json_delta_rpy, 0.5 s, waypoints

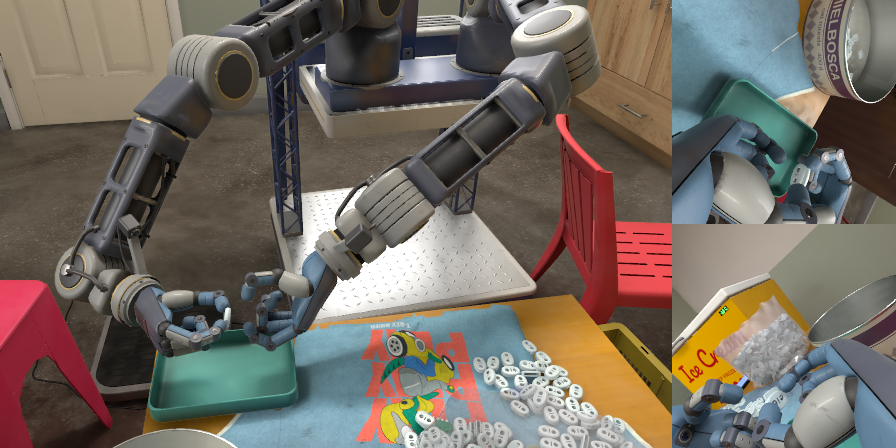R 725 -432 101, 18 98 0, 98 -18 0, 9, tips 16 23 91, 15 53 92, 5 38 52, -9 36 46. L 724 -417 107, -1 -100 5, -33 5 94, 15, tips 14 -20 90, 14 -58 92, 6 -37 62, -8 -34 55. Camera 1205 -410 520, -83 18 -53, 22 98 -1

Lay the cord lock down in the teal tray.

{"right": {"grip": 0.00, "thumb": {"thumb_x": -1.0, "thumb_y": 9.0, "thumb_z": -4.0}, "index": {"index_x": 1.7, "index_y": -9.0, "index_z": -4.9}, "middle": {"middle_x": 0.0, "middle_y": 0.0, "middle_z": -0.1}, "ring": {"ring_x": 0.0, "ring_y": 0.0, "ring_z": -0.1}}, "left": {"position": {"x": -4.1, "y": -7.6, "z": -3.1}, "rotation": {"roll": 3.6, "pitch": 32.7, "yaw": 6.3}, "thumb": {"thumb_x": -0.8, "thumb_y": 0.6, "thumb_z": -0.2}, "index": {"index_x": 0.2, "index_y": -0.3, "index_z": 0.4}, "middle": {"middle_x": 0.0, "middle_y": 0.0, "middle_z": 0.1}, "ring": {"ring_x": 0.0, "ring_y": 0.4, "ring_z": -0.2}}}
